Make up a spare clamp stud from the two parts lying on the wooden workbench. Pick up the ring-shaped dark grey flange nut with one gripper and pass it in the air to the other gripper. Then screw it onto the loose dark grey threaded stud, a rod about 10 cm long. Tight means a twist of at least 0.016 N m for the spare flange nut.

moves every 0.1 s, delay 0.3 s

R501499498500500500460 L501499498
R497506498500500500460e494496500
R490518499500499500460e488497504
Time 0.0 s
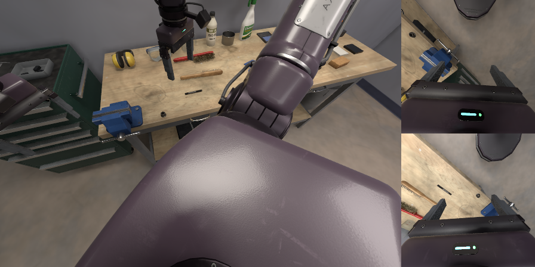C561 R486572358500600500454500411110e558500337 L412573293500600500454500411110e423501219

R482530499500498500460e482504515
R476540499500497500460
R474546500500497500467
R472549499501497501500
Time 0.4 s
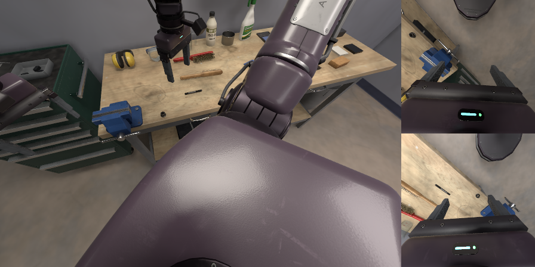C561 R481580358500600500455500411079e553500340 L412572293500600500454500411110e423501219

R472549499501497501500
R472548499500497501500
R472547499500497501500
R473547499501497501500
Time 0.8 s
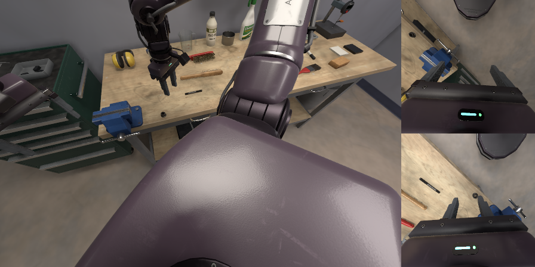C561 R469602358501600500459500409046e538504348 L412573293500600500454500411110e423501219

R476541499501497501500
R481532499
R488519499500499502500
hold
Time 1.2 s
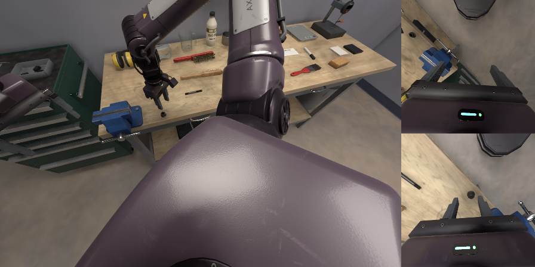C561 R458623357501600500464500407046e519510353 L412573293500600500454500411110e424501219

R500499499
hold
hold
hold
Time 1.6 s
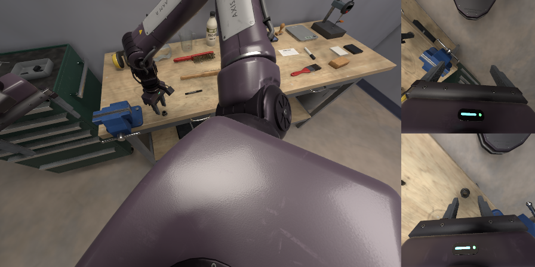C561 R454628358500600500465500406046e515512353 L412573293500600500454500411110e424501219

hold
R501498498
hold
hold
